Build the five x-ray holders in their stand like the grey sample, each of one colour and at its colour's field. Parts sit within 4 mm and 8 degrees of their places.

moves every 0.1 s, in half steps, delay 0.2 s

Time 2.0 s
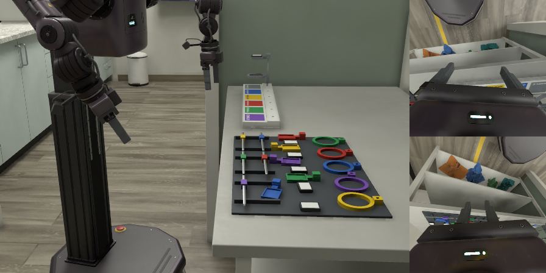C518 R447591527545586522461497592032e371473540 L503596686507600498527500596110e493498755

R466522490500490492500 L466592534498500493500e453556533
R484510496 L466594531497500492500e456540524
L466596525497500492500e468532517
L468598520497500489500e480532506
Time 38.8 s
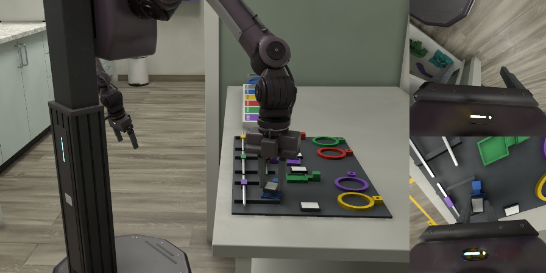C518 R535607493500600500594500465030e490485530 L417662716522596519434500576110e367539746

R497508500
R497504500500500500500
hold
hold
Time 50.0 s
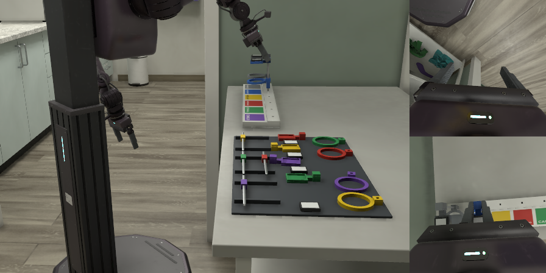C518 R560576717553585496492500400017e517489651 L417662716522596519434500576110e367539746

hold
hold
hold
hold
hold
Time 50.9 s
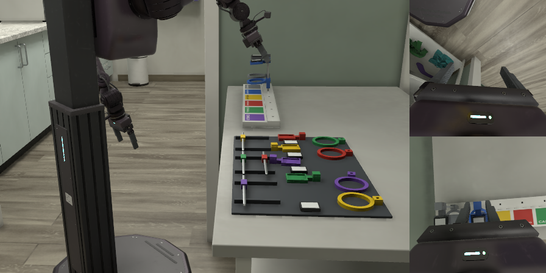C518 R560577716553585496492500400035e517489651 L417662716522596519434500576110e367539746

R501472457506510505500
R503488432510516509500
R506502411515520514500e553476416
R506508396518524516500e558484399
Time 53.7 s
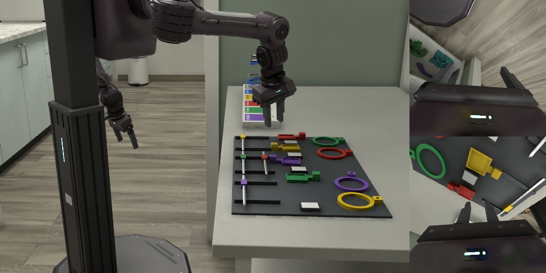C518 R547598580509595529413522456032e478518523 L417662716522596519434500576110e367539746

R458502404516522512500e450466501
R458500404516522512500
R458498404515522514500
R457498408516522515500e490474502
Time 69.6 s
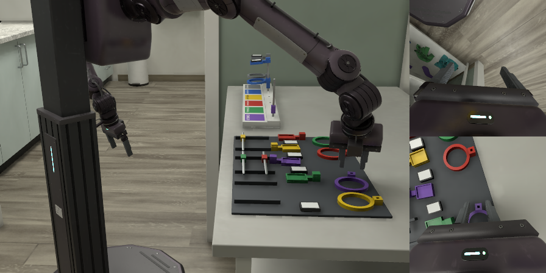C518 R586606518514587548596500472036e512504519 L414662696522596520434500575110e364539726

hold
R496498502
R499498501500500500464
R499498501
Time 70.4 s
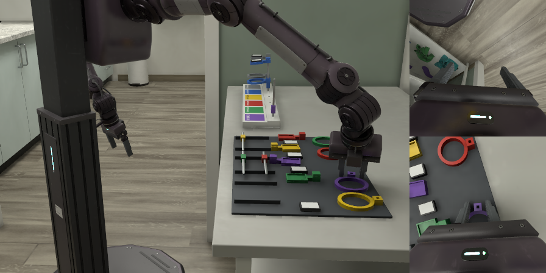C518 R587611518514587548596500472034e514507520 L414662696522596520434500575110e364539726

hold
hold
R499478501
R500458506500502500500
R502456518500512500500
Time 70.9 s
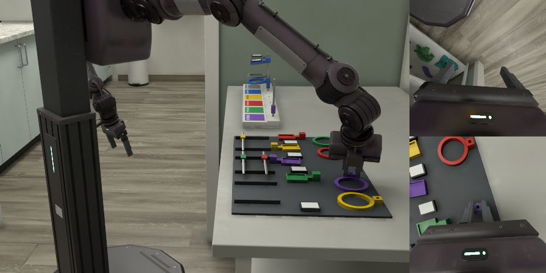C518 R586611517514587548596500472017e513507520 L414662696522596520434500575110e364539726

R506468538500520500500
R512476552500528500500
R517482559500534500500e475486485
R517484562500536500500
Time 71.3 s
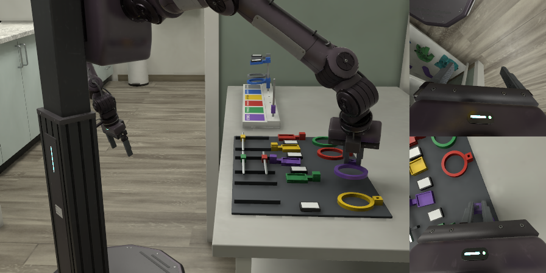C518 R588603522518587547593500464017e510500518 L414662696522596520434500575110e364539726

R517482564500536500500
R515480566500538500500
R514478567500538500500
R513472569501536499500
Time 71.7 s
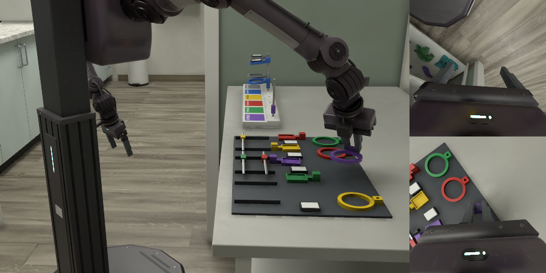C518 R592600535529587540581500441017e505497515 L414662696522596520434500575110e364539726

R513466569500536500500
R511458570500536500500
R510452575500536500500
R507444578500536500500
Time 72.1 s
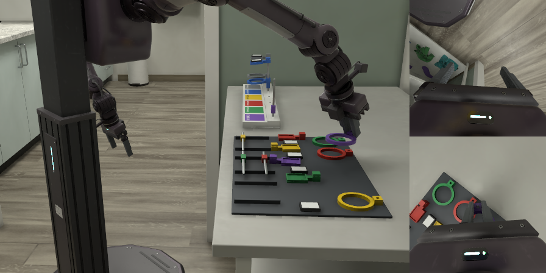C518 R595594550540587530560500420017e503497514 L414662696522596520434500575110e364539726

R506438579500536500500
R503432579500536500500
R499430578500532500500
R486436580500530500500
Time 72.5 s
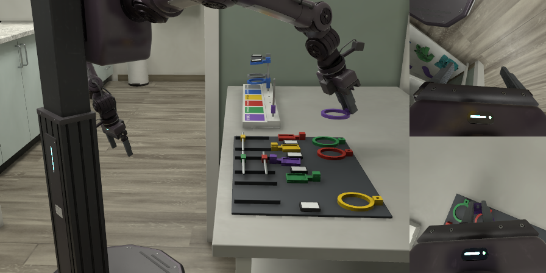C518 R598582567546587518536500407017e506499515 L414662696522596520434500575110e364539726

R476446579500526500500
R478466553499518499500
R483486528
R486494515500504500500
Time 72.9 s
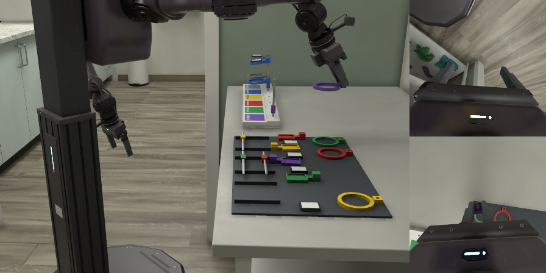C518 R596569585550586508514501401017e516507522 L414662696522596520434500575110e364539726

R486494512501504501500
R488494513500504500500
R488496516500504500500
R488496516
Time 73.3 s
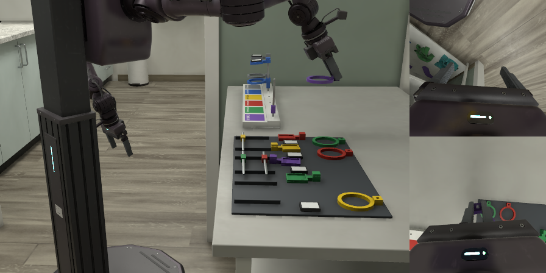C518 R593566590550586505509500400017e519509525 L414662696522596520434500575110e364539726

R486494515500504500500
R485494516
R487496518500502500500e513496515 Le501500501
R488494516500504500500e515488514
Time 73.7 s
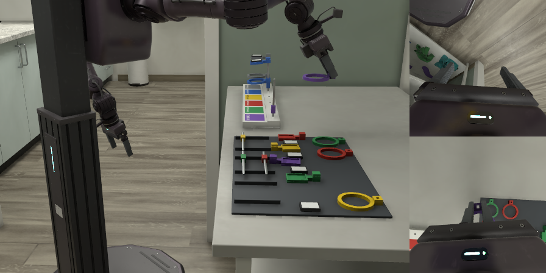C518 R591566593550586503506500400017e521511527 L414662696522596519434500575110e364539726

R487492518500504500500e512482514 Le501498501
R482496516e510480512 Le499500501
R481496515500504500500e509480514
R479496516e511476515 Le501498501
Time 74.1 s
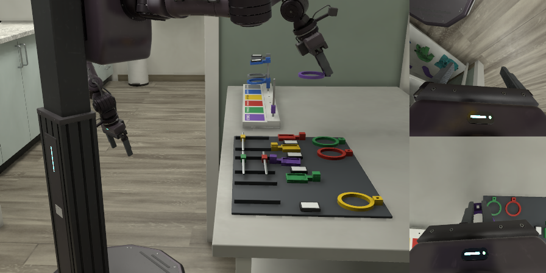C518 R588565597550587502504500400017e524509530 L414662696522596520434500575110e364539726

R481498515500502500500e509476517
R484496515500502500500e508480512
R482496516500504500500e511478518
R481498515e509478517
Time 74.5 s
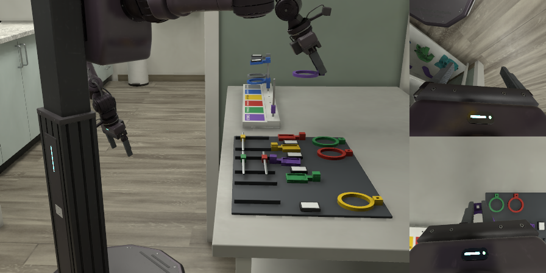C518 R585565601550586501502500400017e525505532 L414662696522596519434500575110e364539726

R481498518500502500500e509480517
R460500537500504500500e518464536
R434506556500508500500e526444560
R419510567500508500500e529438578
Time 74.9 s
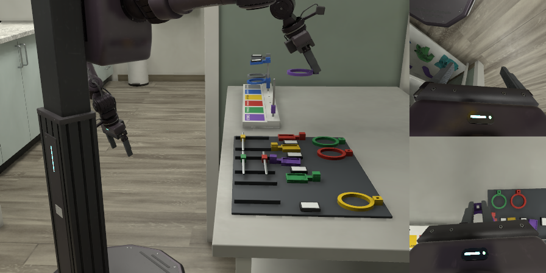C518 R581564605550586500500500400017e527501535 L414662696522596519434500575110e364539726

R414514567499506501500e526442587
R415516563500504503500e517438594
R422518556501504501500e504430599
R437514542e499448586
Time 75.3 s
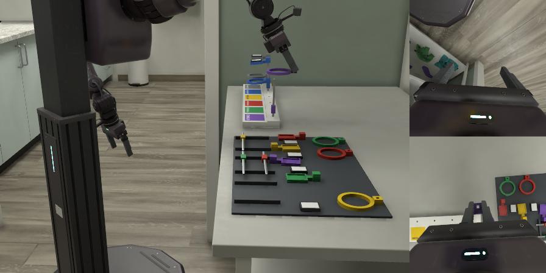C518 R565567618550586497494500400017e532488550 L414662696522596519434500575110e364539726

R453512530e500474562
R474508517e500492538
R490502505e501500514
Re502502504
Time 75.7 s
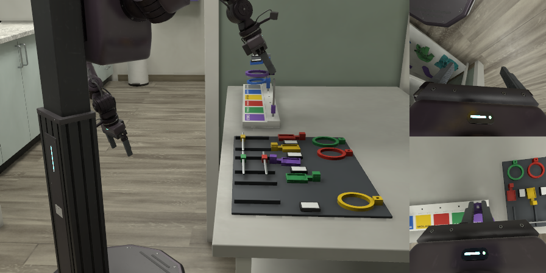C518 R551570628550587496492500400017e533477568 L414662696522596519434500575110e364539726

hold
hold
hold
R500498497
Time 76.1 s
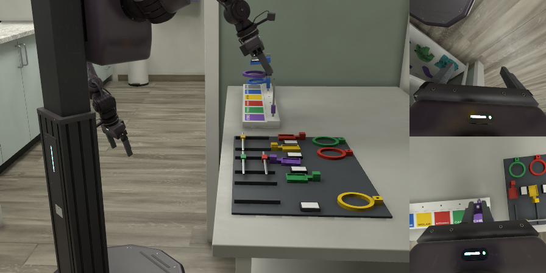C518 R550571629550587496493500400017e533477570 L414662696522596519434500575110e364539726

R501498496
hold
hold
hold
R508500497501502499500
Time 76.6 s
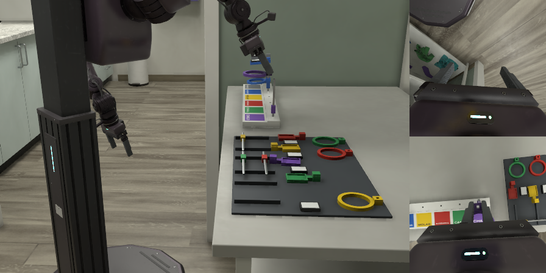C518 R550571629550587496493500400017e533477569 L414662696522596519434500575110e364539726

R517502494
R518504492503500500500
R517504494
R510508495501500499500
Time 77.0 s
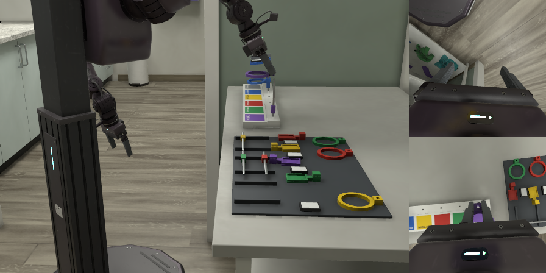C518 R553571628550587496492501400017e533478568 L414662696522596519434500575110e364539726

R503514497
R499520499
R499522499
R499514499
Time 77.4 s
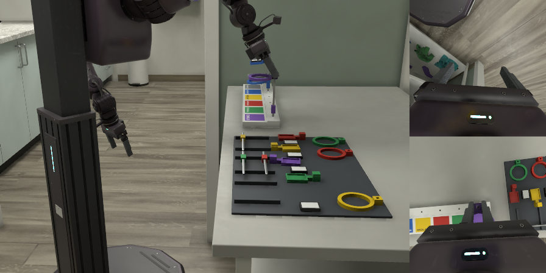C518 R555574628551586497492502400017e534480566 L414662696522596519434500575110e364539726

hold
hold
hold
hold
R499516499
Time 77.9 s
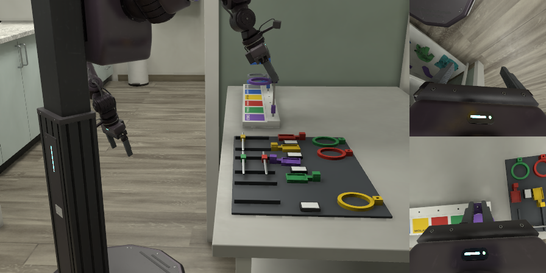C518 R555576628551586497492502400017e535481568 L414662696522596519434500575110e364539726

R499534499
R500548500
R500556500
R500556500
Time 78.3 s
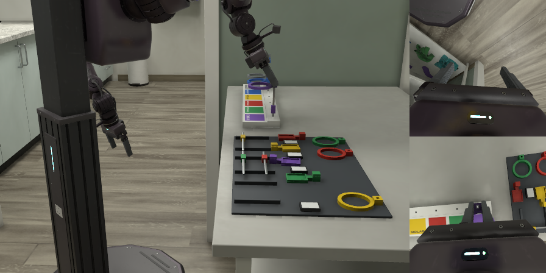C518 R555581628550586497492502400017e535483569 L414662696522596519434500575110e364539726

R499550499500500500500
R499538499e509528514
R497524500500500500519e507524507
R499512499e504516501
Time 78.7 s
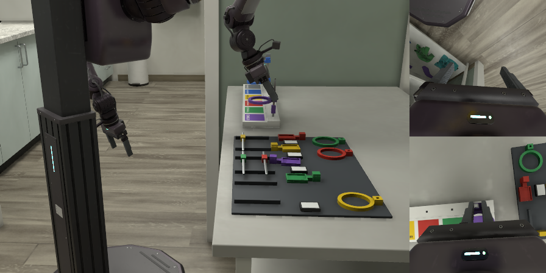C518 R555594628550586497492501400017e538488574 L414662696522596519434500575110e364539726

hold
hold
hold
hold
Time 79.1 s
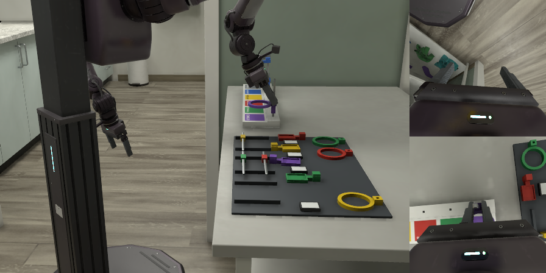C518 R555596628551586497492501400018e539492574 L414662696522596519434500575110e364539726

hold
hold
R482484499
R463472501
R456466498500504500500
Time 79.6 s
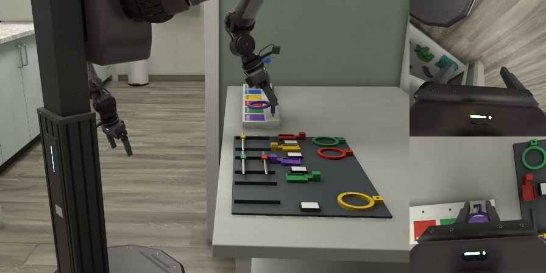C518 R555596628550586497492501400036e539492574 L414662696522596519434500575110e364539726

R457468490501512501500
R472478480502520504500
R487488469503528506500e494484500
R496494463503534506500e493476499
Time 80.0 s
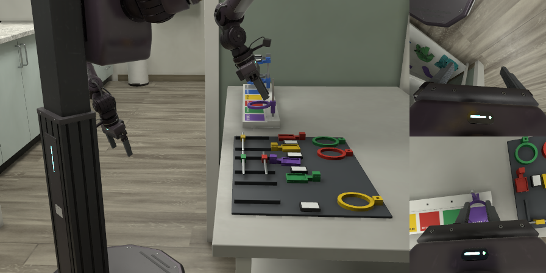C518 R547589628550587495488502401036e538489576 L414662696522596519434500575110e364539726

R497496462503536506500e495486493
R500496462503536506500e499500480
R500498462503536506500e500504476
R498498460505538507500
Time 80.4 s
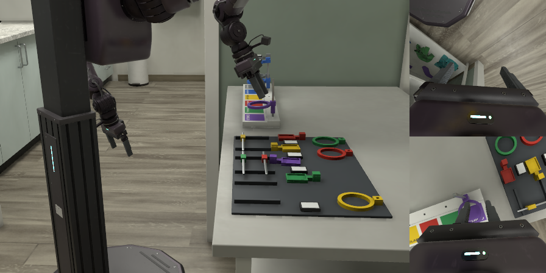C518 R545588621544589486464503407036e537485575 L414662696522596519434500575110e364539726

R500496462505538507500
R501498463503536506500
R503500462504536504500
R506502462504536504500
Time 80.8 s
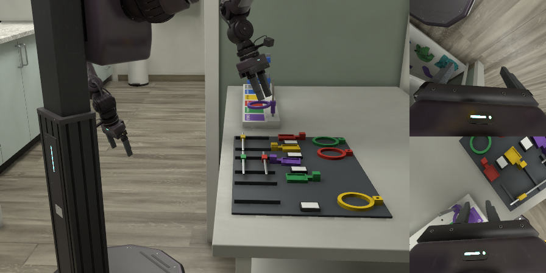C518 R545587613534591478439504421036e537487568 L414662696522596519434500575110e364539726

R508504461504536504500
R511504461504536504500
R513506460506536503500e492508465
R517508461506536503500e492508465
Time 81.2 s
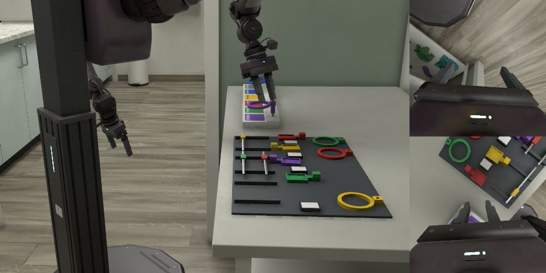C518 R546588605524593473420504441036e536490560 L414662696522596519434500575110e364539726

R518508462506536503500e492514465
R520510461506538503500e492518465
R522512461507536501500e489518462
R525512461507536501500
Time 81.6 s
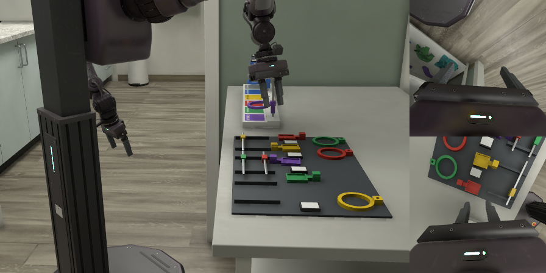C518 R550590596514595471406503465036e534492551 L414662696522596519434500575110e364539726

R527512462506536500500
R528514461506536500500
R531516461507536498500
R531516461507536498500
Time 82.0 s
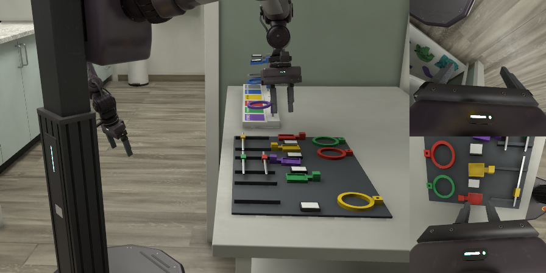C518 R556593588505596474400503493036e531497543 L414662696522596519434500575110e364539726

R528514461507536498500
R525512461507536498500e488528475
R524512459507536498500e488530478
R521510457506536497500e486522479
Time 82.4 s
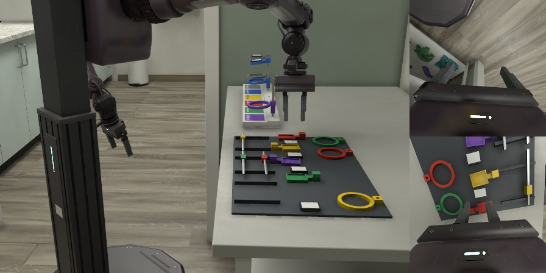C518 R563596579499598478402503521036e528502537 L414662696522596519434500575110e364539726

R518506460506536497500e486520476
R515504460507538495500
R514506458505536494500
R513504460504536496500
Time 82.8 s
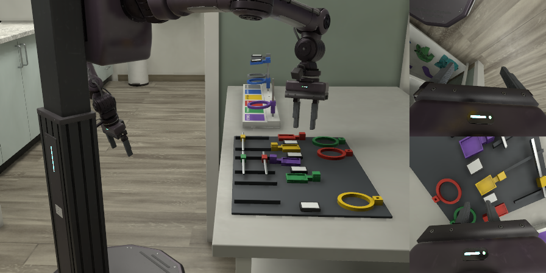C518 R568599571495599484412503548036e525507531 L414662696522596519434500575110e364539726

R510502460504536496500
R508500459505536494500
R505500459505536494500
R503498459504536496500
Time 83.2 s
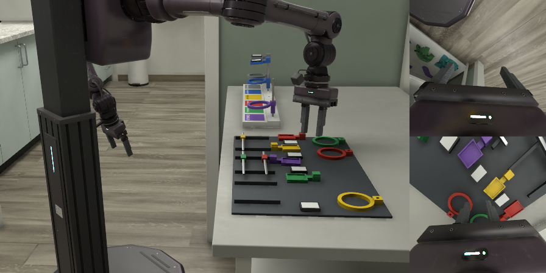C518 R571600561494599490429503571036e520511526 L414662696522596519434500575110e364539726

R501498457504536496500e479508478
R501496457505536494500e475504477
R500496456505536494500e476502478
R498496458504534496500e477498481
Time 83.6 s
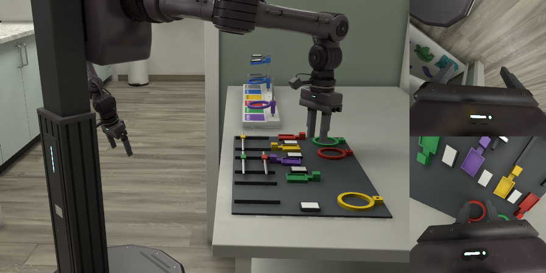C518 R573600552496600495452502588036e514514521 L414662696522596520434500575110e364539726

R497494462503532494500e478496482
R496494472501526496500
R496496480503518497500
R497498489
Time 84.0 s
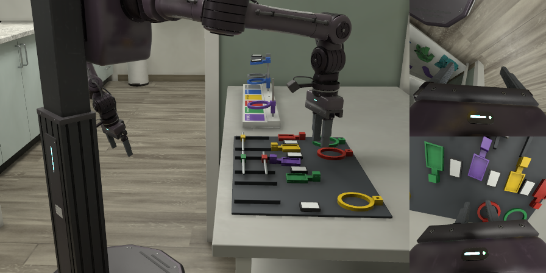C518 R573600543499600499476501597036e508513516 L414662696522596519434500575110e364539726

R498498496499502499500
hold
R497498500500500500500
hold
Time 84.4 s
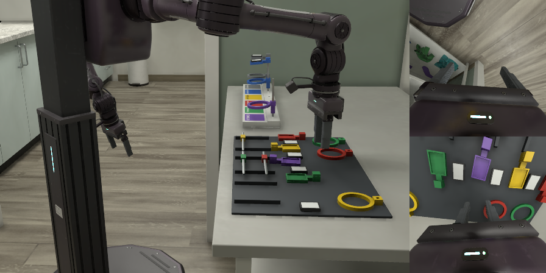C518 R573599540500600500485500599036e506514515 L414662696522596520434500575110e364539726

B500501499
B505505489
B513512472
B520520455
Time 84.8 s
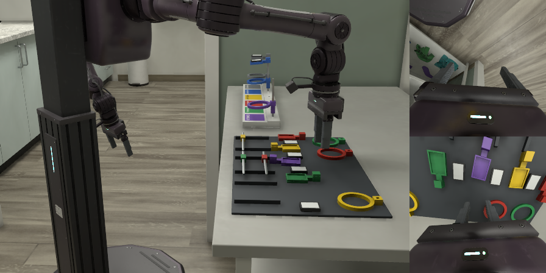C518 R573600540500600500485500599036e506514515 L414662696522596520434500575110e364539726

B525524446
B526525446
R499498501 B522521453
B514514467
